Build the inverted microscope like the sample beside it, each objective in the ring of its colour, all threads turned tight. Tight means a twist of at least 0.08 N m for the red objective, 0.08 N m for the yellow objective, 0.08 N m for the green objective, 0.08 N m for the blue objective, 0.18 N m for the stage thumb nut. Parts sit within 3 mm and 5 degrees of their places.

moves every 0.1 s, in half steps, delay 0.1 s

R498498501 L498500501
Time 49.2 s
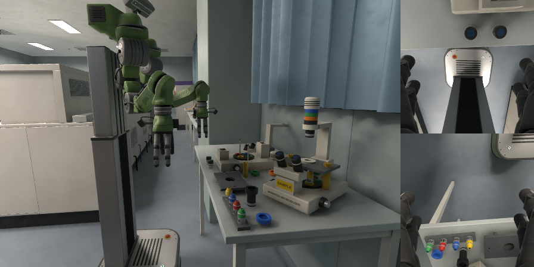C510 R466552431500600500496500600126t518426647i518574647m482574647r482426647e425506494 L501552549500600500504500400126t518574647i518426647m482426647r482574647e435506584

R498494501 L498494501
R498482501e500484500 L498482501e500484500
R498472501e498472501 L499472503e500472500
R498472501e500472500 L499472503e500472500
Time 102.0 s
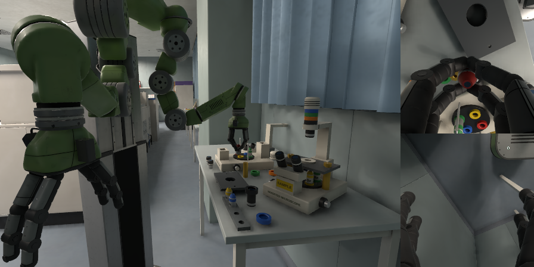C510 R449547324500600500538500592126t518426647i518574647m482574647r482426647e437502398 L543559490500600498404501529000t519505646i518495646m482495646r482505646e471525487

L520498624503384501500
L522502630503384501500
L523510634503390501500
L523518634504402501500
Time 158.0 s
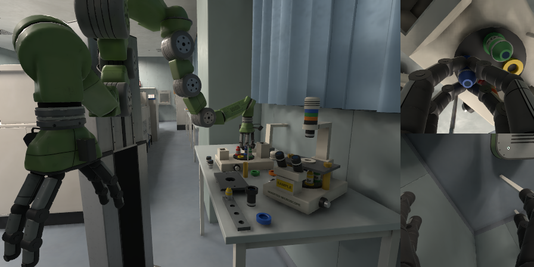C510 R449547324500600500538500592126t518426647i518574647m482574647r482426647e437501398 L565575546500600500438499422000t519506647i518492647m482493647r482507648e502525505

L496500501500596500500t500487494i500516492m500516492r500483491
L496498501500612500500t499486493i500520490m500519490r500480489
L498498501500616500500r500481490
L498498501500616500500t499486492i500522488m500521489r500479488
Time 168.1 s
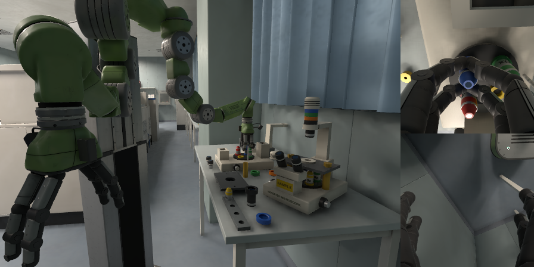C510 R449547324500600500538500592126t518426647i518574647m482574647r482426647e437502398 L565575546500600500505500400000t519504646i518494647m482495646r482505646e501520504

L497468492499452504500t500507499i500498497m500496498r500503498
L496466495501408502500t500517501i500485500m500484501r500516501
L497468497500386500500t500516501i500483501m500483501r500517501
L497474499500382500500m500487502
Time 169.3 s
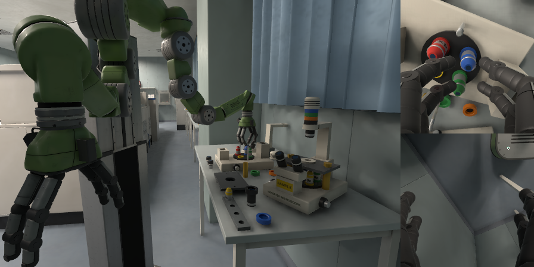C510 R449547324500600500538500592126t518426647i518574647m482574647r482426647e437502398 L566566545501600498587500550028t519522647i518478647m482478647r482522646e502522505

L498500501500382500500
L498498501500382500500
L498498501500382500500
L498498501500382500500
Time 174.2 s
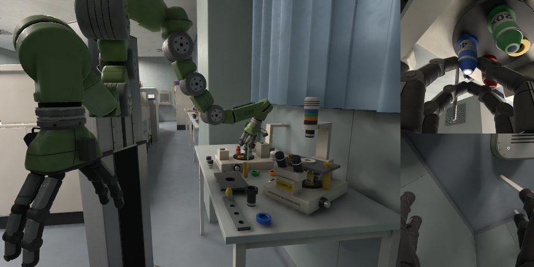C510 R449547324500600500538500592126t518426647i518574647m482574647r482426647e437502398 L562572548466590526439499421017t519517646i518483646m482496645r482505645e513522503

hold
L500494500501514497500
L502494499499528498500
L503494501500534500500
L503496501500534500500
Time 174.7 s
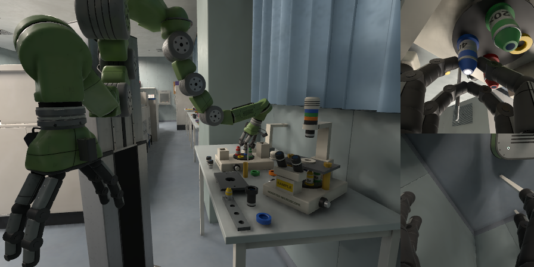C510 R449547324500600500538500593126t518426647i518574647m482574647r482426647e437502398 L563572549469590529431500427017t519517646i518483646m482496645r482505645e511523502

L502494499499534498500
L502494499499534498500
L502496499500536500500
L502496499500536500500
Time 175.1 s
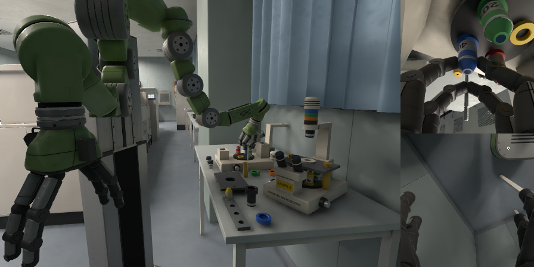C510 R449547324500600500538500592126t518426647i518574647m482574647r482426647e437502398 L563572549476590535416500446017t519517646i518484646m482496645r482505645e507525499

L502496499499534498500
L502496499499532498500
L499496498500522500500
Lt498470483i501544470
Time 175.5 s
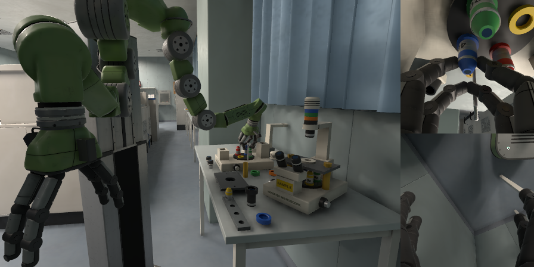C510 R449547324500600500538500592126t518426647i518574647m482574647r482426647e437502398 L564572550485591540406500465017t520517646i518483646m482496645r482505645e502527497

L501496497
L501496496499502498500
hold
hold
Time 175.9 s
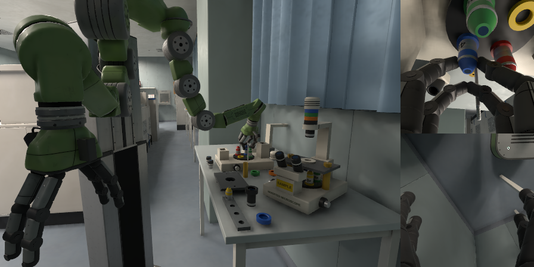C510 R449547324500600500538500593126t518426647i518574647m482574647r482426647e437502398 L564572550487590541404499471017t519517645i518483646m482496645r482505645e501527497

L501496497500514500500
L501496497500528500500
L503496495498534501500
L503496495498532501500
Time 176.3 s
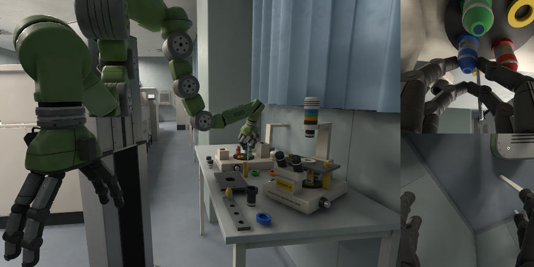C510 R449547324500600500538500593126t518426647i518574647m482574647r482426647e437502398 L565572550491590542402500480017t519516645i518483646m482496645r482505645e499528496

L500496494499522498500
hold
L499496490
Lt500472485i501543470
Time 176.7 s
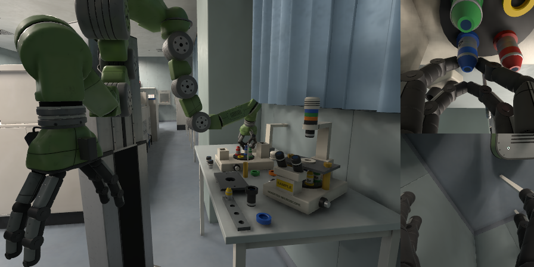C510 R449547325500600500538500593126t518426647i518574647m482574647r482426647e437502398 L565572551498590543400500494015t518516645i518484646m482496645r482505645e496529495

Lt500478490i501535480m500532479r500468479
Lt500492497i500513495m500512494r500488494
L499494490t500501500i500499500m500499500r500501500
hold
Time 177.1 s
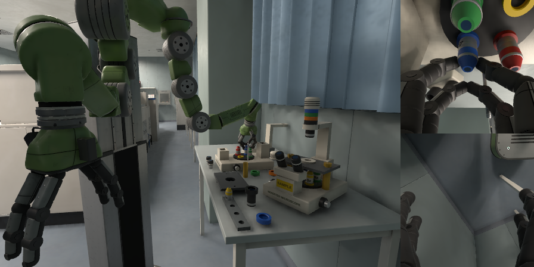C510 R449547324500600500538500592126t518426647i518574647m482574647r482426647e437502398 L565572551498590544400500495017t518517645i518483647m482495645r482506646e496529495

Lt500501499i500499499m500499499r500501499
L498498494498500501500t500500499i500499499m500499499r500501499
L497496499t500504500i500495500m500493500r500506500
L498480501t500507501i500495500m500487501r500513501
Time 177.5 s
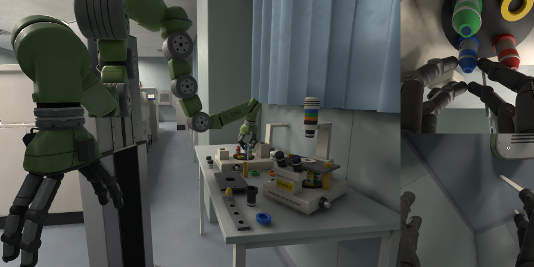C510 R449547324500600500538500592126t518426647i518574647m482574647r482426647e437502398 L565571549498590543400500495023t518520645i518481646m482493645r482508645e496529495

L498462501m500486501r500513501
L497446497498502501500t500502501i500499500m500490501r500509501
L495442491t500499500i500501500
L497460492t500497500
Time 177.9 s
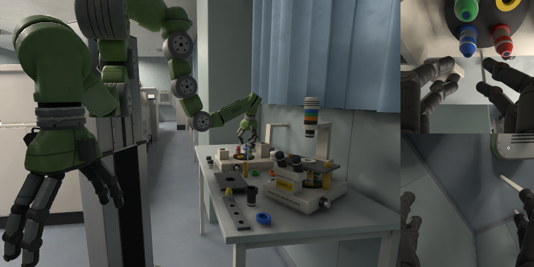C510 R449547324500600500538500592126t518426647i518574647m482574647r482426647e437502398 L565563549498591542400500496033t518526646i518476646m482479646r482521646e497528496

L499484496r500501500
L498498501501500502500
hold
L496496493498502501500t500498500i500502500m500502500r500497500
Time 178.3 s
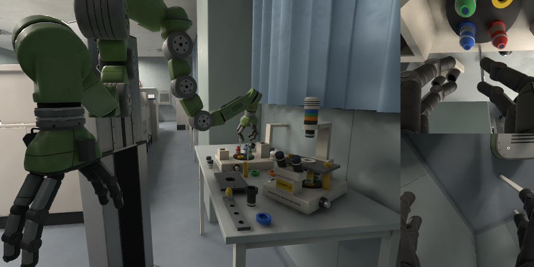C510 R449547324500600500538500592126t518426647i518574647m482574647r482426647e437502398 L565559548498591542400499496030t518523646i518477646m482478646r482522646e498527496

L491478454497510503500t500496500i500504500m500504500r500495500
L484460413494518506500i500504500m500504500
L478462389490522509500t500496500i500504500m500503500
L475476384489526512500t500493498i500511496m500511496r500489496
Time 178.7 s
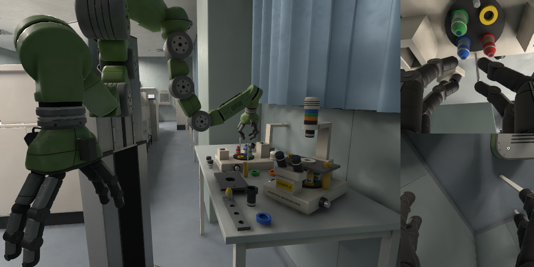C510 R449547324500600500538500592126t518426647i518574647m482574647r482426647e437502398 L563554536499592539400497505022t518519646i518481646m482482646r482518646e497527494

L472490383487530513500t500498500i500502500m500501500r500499500
L468502384485534511500t500490496i500515494m500515494r500484494
L461512387483536512500t500502501i500496502m500496502r500505502
L456520384484540514500
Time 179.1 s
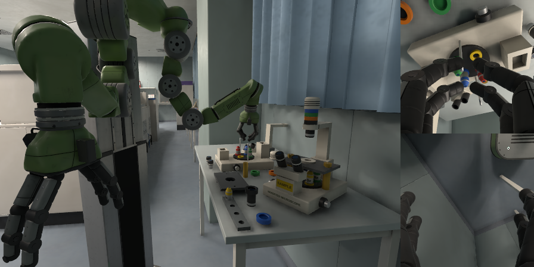C510 R449548324500600500538500592126t518426647i518574647m482574647r482426647e437502398 L558553511499595531404490528005t518512644i518491643m482491643r482508643e489525488

Re500502500 L452526381483544512500r500509503e443474493
L450532382480546511500
L450534382480546509500
L453536383482546508500
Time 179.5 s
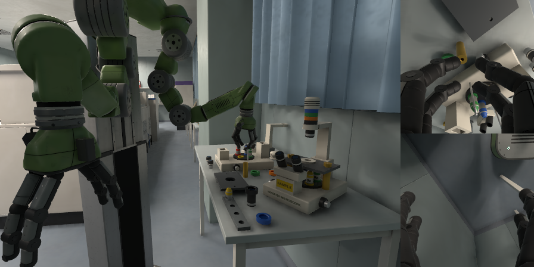C510 R449547324500600500538500593126t518426647i518574647m482574647r482426647e437502398 L548558486500598520419488557017t518517646i518483646m482484646r482516646e477520487

L451534383482544508500
L449532382483542506500
L447530383484538503500
L443530384484536503500
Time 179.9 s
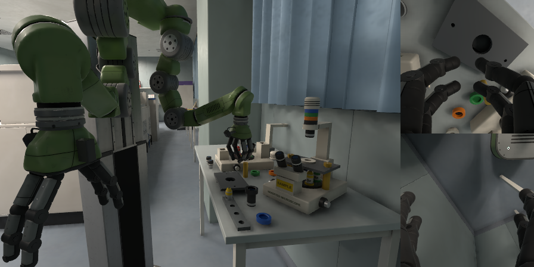C510 R449547324500600500538500593126t518426647i518574647m482574647r482426647e437502398 L539565464500599511438491578018t518517646i518483646m482484646r482517646e472524488

L442534388486532502500
L442538395488526502500
L454540418490518501500
L471540451
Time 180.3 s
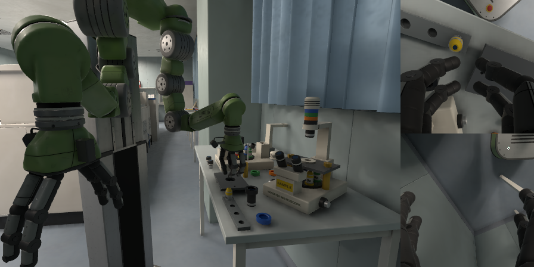C510 R449547324500600500538500592126t518426647i518574647m482574647r482426647e437502398 L527573438500600503459498591018t518517646i518483646m482484646r482517646e473527489

L486532477
hold
hold
hold
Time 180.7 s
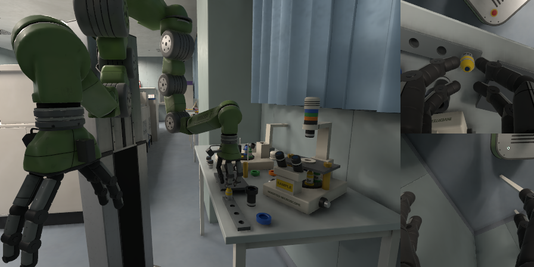C510 R449548324500600500538500592126t518426647i518574647m482574647r482426647e437502398 L524578434500600501461499592018t518517646i518483646m482484646r482517646e473529489

L499500503498502501500
hold
L500504500
L500520500499500498500
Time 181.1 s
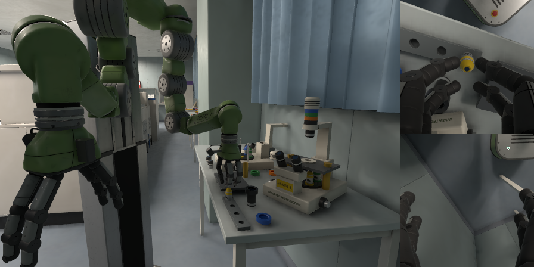C510 R449548324500600500538500592126t518426647i518574647m482574647r482426647e437502398 L524578434500600500462500592018t518517646i518483646m482484646r482517646e473529489

L498538501
L499546503
L501542502
L501526502
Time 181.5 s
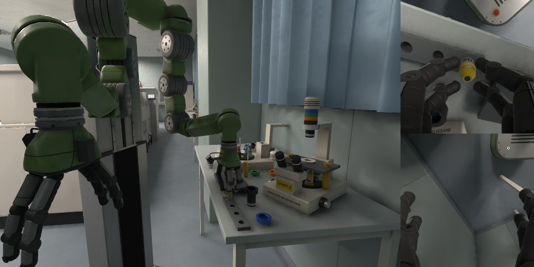C510 R449547324500600500538500592126t518426647i518574647m482574647r482426647e437502398 L524585434500600500462500592018t518517646i518483646m482484646r482517646e472529490

L498508501
hold
hold
hold
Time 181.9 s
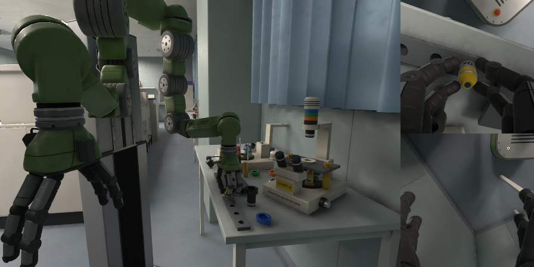C510 R449548324500600500538500592126t518426647i518574647m482574647r482426647e437502398 L524588434500600500462500592018t518517646i518483646m482484646r482517646e472529490

hold
L501502504
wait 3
Lt500496500i500505500m500505500r500496500
hold
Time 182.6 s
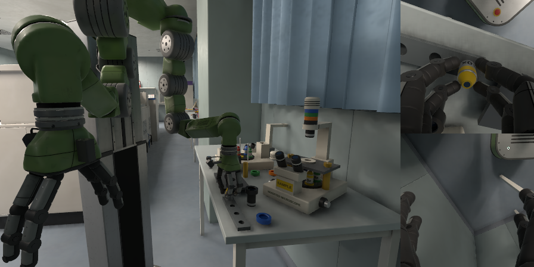C510 R449547324500600500538500592126t518426647i518574647m482574647r482426647e437502398 L524589434500600500462500592017t518517646i518483646m482484646r482516646e472529490

Lt500496500m500505500r500496500
Lt500496500i500505500m500505500r500496500
Lt500496500i500505500m500505500r500496500
Lt500496500i500505500m500505500r500495500
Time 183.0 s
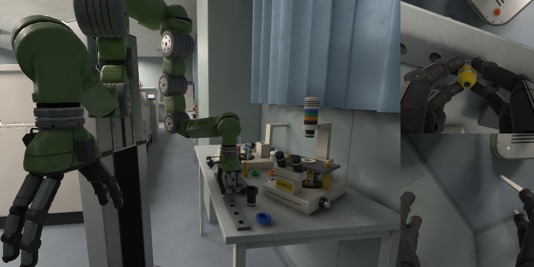C510 R449548324500600500538500592126t518426647i518574647m482574647r482426647e437502398 L524589434500600500462500592006t518511646i518489647m482490647r482512646e472529490

Lt501496500i500505500m500505500r500495500
Lt501496500i500504500m500504500r500495500
Lt500496500r500496500
Lt500494497i500510495m500511495r500490495
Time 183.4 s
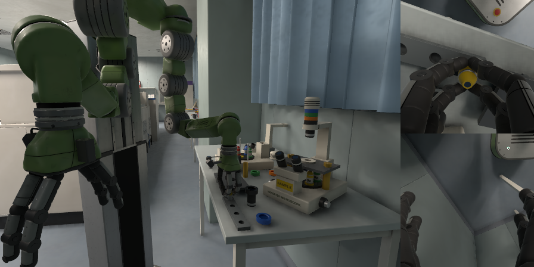C510 R449548324500600500538500592126t518426647i518574647m482574647r482426647e437502398 L524589434500600500462500592000t519507647i518493647m482494647r482508647e472529490

Lt500487494i500520490m500520490r500480490
Lt500483491i500526485m500527485r500474485
Lm500526485r500475486
L499486503
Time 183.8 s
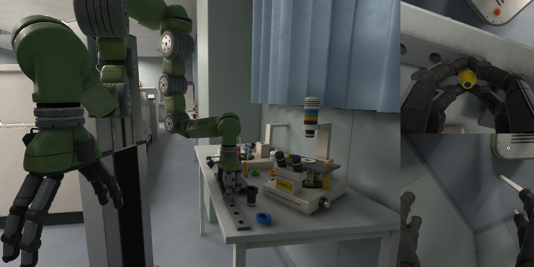C510 R449548324500600500538500592126t518426647i518574647m482574647r482426647e437502398 L524589434500600500462500592000t519505646i518495646m482496647r482506646e472529490

L499464503502498499500
L503450528502490499500
L511448566500480500500
L518458599500468500500
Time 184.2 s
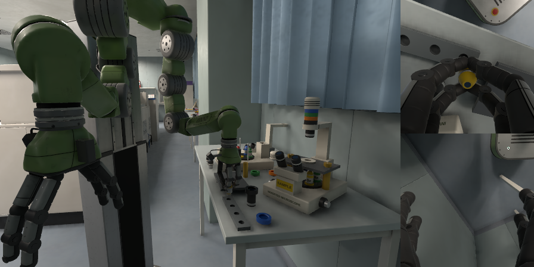C510 R449548324500600500538500592126t518426647i518574647m482574647r482426647e437502398 L525581438501600500458500591000t519505646i518495646m482496647r482506646e471529491

L524472616500458500500
L527480626500450500500
L529482627502444499500
L531480625503440501500
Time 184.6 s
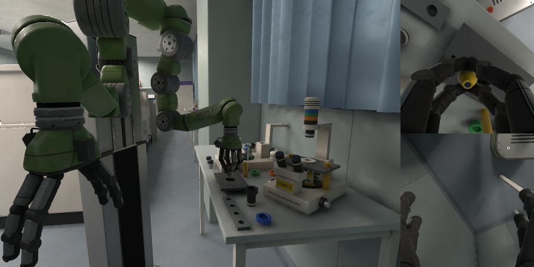C510 R449547324500600500538500592126t518426647i518574647m482574647r482426647e437502398 L530575462500600499432501573000t519505646i518495646m482496647r482506646e462527494

L529478625503436501500
L525476627503436501500
L519476628503438501500
L517476627504442499500
